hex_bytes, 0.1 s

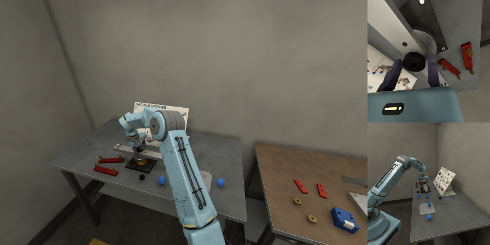R -273 549 625, 1 100 0, -54 0 -84, 56. Base. Camera 664, 0 50 87, 100 0 0

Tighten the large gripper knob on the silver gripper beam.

83A7F980180880256F39D800800800
